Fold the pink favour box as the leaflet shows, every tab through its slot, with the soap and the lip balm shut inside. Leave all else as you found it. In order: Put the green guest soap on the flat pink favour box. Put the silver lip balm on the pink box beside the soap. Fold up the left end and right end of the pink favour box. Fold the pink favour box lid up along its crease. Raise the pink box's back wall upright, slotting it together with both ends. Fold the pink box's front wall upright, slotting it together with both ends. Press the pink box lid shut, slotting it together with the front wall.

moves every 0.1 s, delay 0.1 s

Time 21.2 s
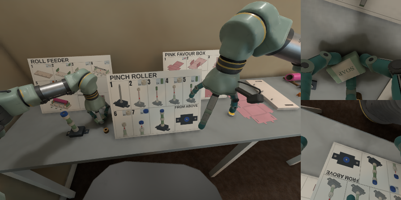C543 R551574318500600500400500505142t500418647i571541647m429541647e615535295 L435625350500600500561500579036t500524646i524487646m477487647e385562300 E503542

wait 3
L500497499i487504495
L500487499
L500475499
L501459499
L501446499
L501434499i489506496m512506495
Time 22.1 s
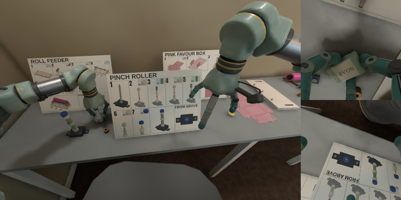C543 R551574318500600500400500505142t500418647i571541647m429541647e615535295 L435620350500600500561500579034t500522646i523487646m476488647e385559300 E503542

L500426499i488506495m513505495
L500420499t500498499
L501418499i487502496m513502496
L501417499
L501416498i486501496
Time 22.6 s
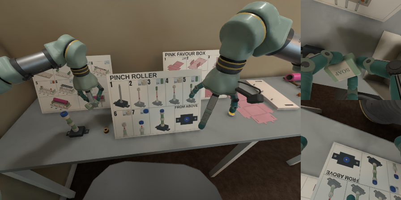C543 R551574318500600500400500505142t500418647i571541647m429541647e615535295 L435592350500600500561500579030t500519644i524490646m477490646e386543300 E503542

L502416496i486501496m514501496
L505422492t500501500i486501496
L514449478t500499500i489503496m512503496
L523483463
L530516452
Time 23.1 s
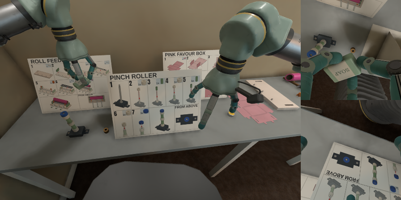C543 R551574318500600500400500505142t500418647i571541647m429541647e615535295 L436562348500600500561500579031t500519644i524490646m477490646e391524298 E503542

L532537448t500499499
L532548448e494540509
L533552448e499544513
L533553447
L533553447
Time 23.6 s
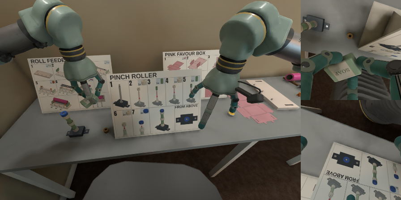C543 R551574318500600500400500505142t500418647i571541647m429541647e615535295 L449574329499600500561500579030t500518644i524490646m477490646e388534300 E503542

L533553447
L531551450
L523537462
hold
hold
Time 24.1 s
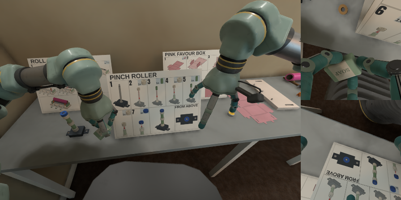C543 R551574318500600500400500505142t500418647i571541647m429541647e615535295 L461595310500600500561500579030t500518644i524490646m477490646e392549306 E503542

hold
hold
hold
hold
Li488502496 B501495501
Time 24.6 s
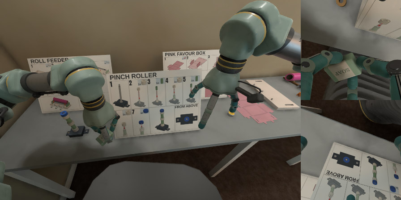C543 R551574318500600500400500505142t500418647i571541647m429541647e615535295 L462597308500600500561500579030t500518644i524490646m477490646e393551307 E503542

L500499499 B502485504
B503474508
B504464511
B505455512
B507448515
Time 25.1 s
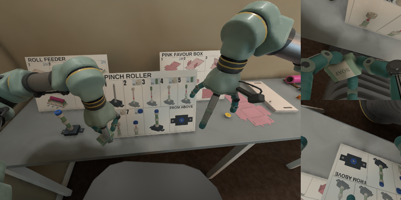C542 R552574318500600500400500505142t500418647i571541647m429541647e614535294 L463597308500600500561500579030t500518644i524490646m477490646e393551308 E503542

B508442517
B508436518
B509433519
B509432520
B509432520
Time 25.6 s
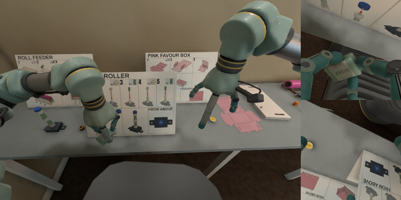C542 R552574318500600500400500505142t500418647i571541647m429541647e612535294 L462597308500600500561500579030t500518644i524490646m477490646e391551308 E503542

B509434519
B508438517
B507443516
B507450514
B506458512
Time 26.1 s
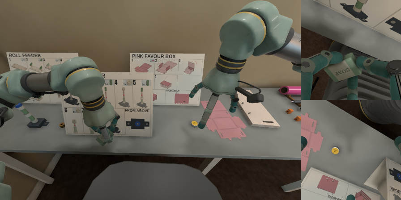C543 R551574318500600500400500505142t500418647i571541647m429541647e611535294 L462597308500600500561500579030t500518644i524490646m477490646e390551307 E503542

B504468509
B502478507
Lm513502495 B501489503
B500494502
B499490503
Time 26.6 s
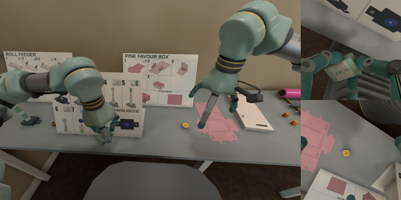C543 R551574318500600500400500505142t500418647i571541647m429541647e613535295 L461597308500600500561500579030t500518644i524490646m477490646e392551307 E503542

Lm512502496 B499480506
B498469509
B497458512
B497450514
B497443516
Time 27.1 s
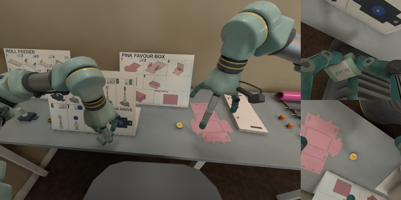C543 R552574317500600500400500505142t500418647i571541647m429541647e614535294 L463597308500600500561500579030t500518644i524490646m477490646e393551308 E503542

B497438517
B496434519
B496432520
B496432520
B497433519
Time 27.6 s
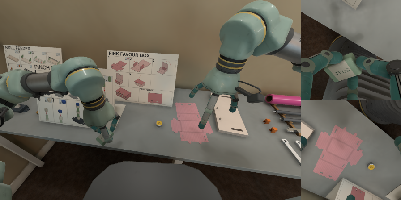C542 R551574318500600500400500505142t500418647i571541647m429541647e612535295 L462597308500600500561500579030t500518644i524490646m477490646e391551308 E503542

B497435518
B497440517
B497447515
B497454513
B497463511
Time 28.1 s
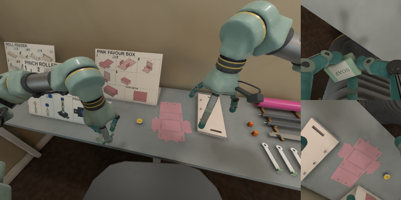C542 R551574318500600500400500505142t500418647i571541647m429541647e611535295 L461597308500600500561500579030t500518644i524490646m477490646e390551308 E503542

B498473508
B499483504
hold
hold
Li487502496
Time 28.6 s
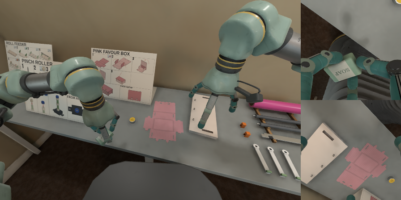C542 R551574318500600500400500505142t500418647i571541647m429541647e613535295 L461597308500600500561500579030t500518644i524490646m477490646e392551307 E503542

hold
hold
hold
hold
hold
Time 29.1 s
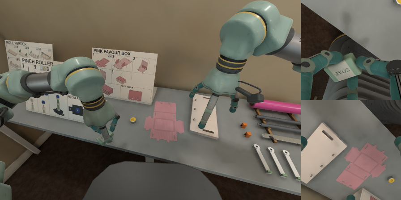C543 R551574318500600500400500505142t500418647i571541647m429541647e614535295 L462597308500600500561500579030t500518644i524490646m477490646e393551307 E503542

L503499501500499500500
L520501514499494501500m513501496
L541503528498489501500
L557505540497484502500
L565507545497482502500
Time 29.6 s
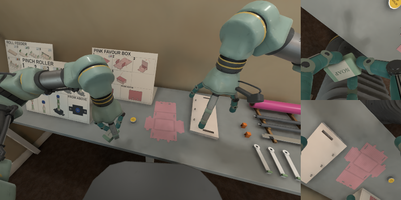C542 R551574318500600500400500505142t500418647i571541647m429541647e615535295 L469597313499600498555502583030t500518644i524490646m477490646e399551311 E503542

L567507547497481502500t500500501
L568507547497481502500
L568507547497481502500
L567507547497481501500t500499499i488503496m511503496
L567506547497480501500
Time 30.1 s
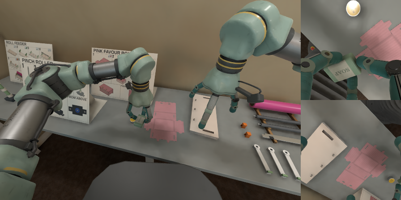C543 R551574318500600500400500505142t500418647i571541647m429541647e614535295 L495600331497600492533508594030t500519645i524490646m477490646e425552322 E503542

L564506545497481501500
L547504533498486500500m512503496
hold
Lm512502496
hold
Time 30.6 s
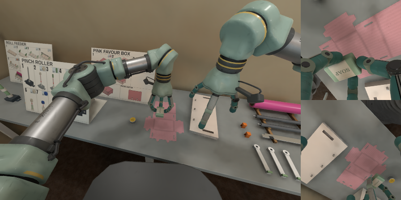C543 R551574317500600500400500505142t500418647i571541647m429541647e614535295 L514603345498599488514513598030t500519644i524490646m477490646e450552324 E503542

hold
hold
L501514499e502515501
L500530499e502526500
L500543499e501534499
